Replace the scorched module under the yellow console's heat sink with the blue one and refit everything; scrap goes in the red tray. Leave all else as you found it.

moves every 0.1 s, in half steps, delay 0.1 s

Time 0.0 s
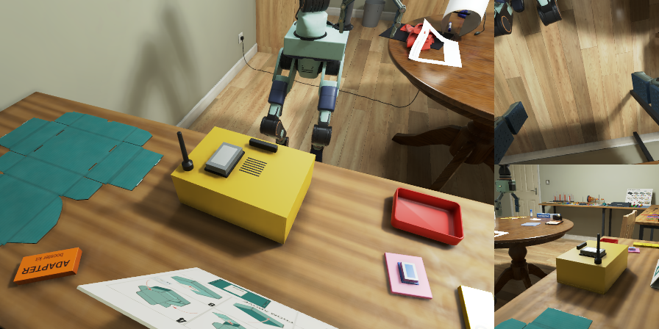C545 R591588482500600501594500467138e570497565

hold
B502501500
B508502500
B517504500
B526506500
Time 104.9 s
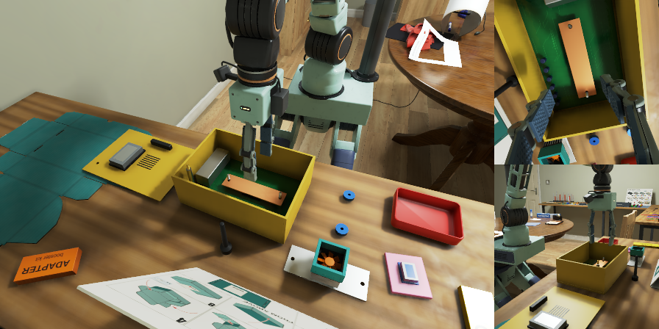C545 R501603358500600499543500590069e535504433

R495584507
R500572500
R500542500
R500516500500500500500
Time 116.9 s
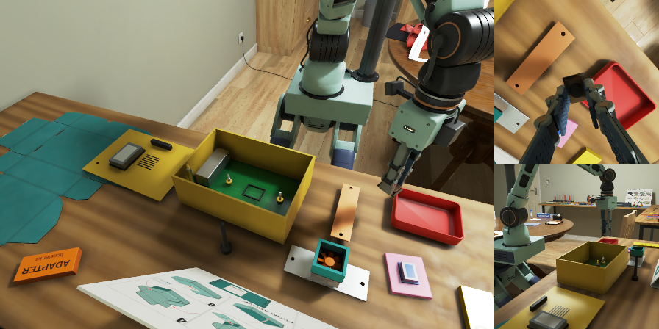C545 R573610345499600500582501557023e555505423

R591540482499518498500
R558536488499512498500
R528526493499508498500
R511512498
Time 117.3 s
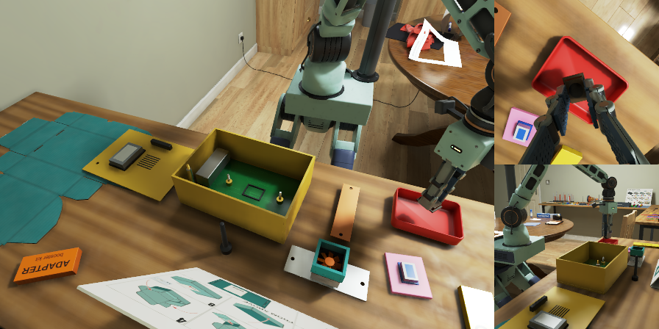C545 R593619341499600500589501546023e562510413

R502502499499500498500
hold
hold
R496516500
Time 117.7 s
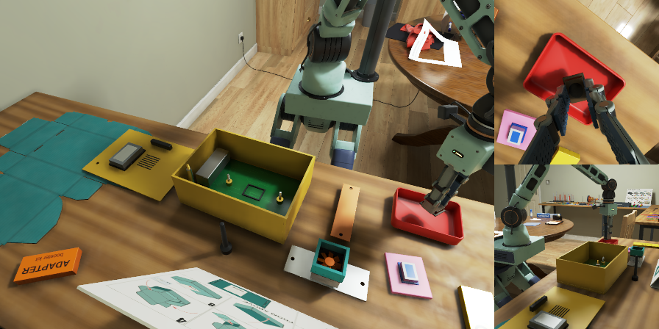C545 R594620340500600500589500545023e562511412

R493534500
R495540499
R499534498
R500524500
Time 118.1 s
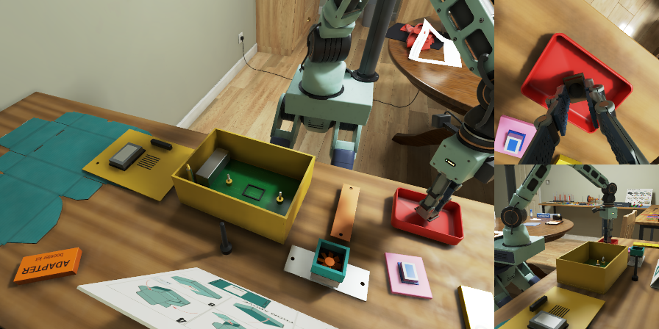C545 R593626340500600500589500545023e562512410

R500516500
hold
R500502500
hold
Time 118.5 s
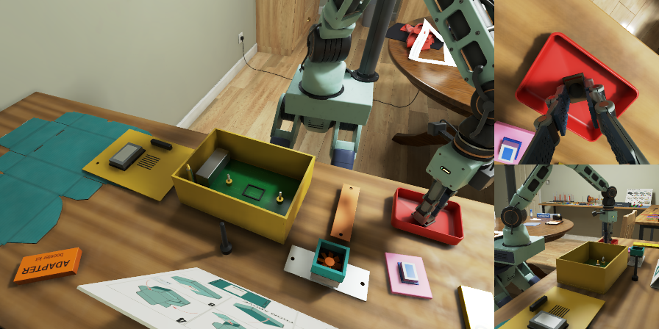C545 R593630340500600500589500545023e562513409

hold
R500502500500500500515
hold
hold
hold
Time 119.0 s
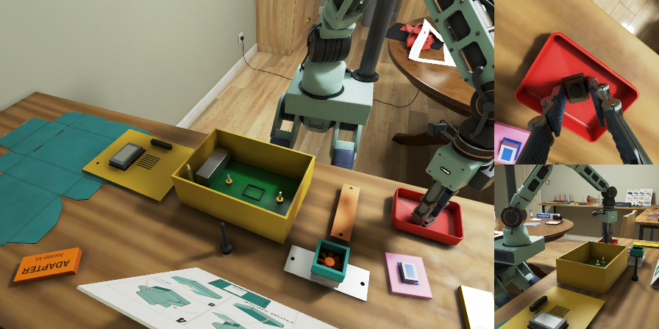C545 R593630340500600500589500545039e562513409

R500486500
R500466500
R492452491500506500500
R480448470500518500500
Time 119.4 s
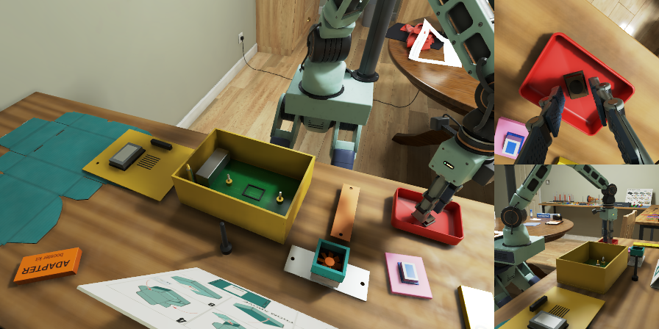C545 R593625340500600500590500544038e562512410

R463462440500534500500
R446484414502550499500
R438504400502558499500
R434514397500560500500
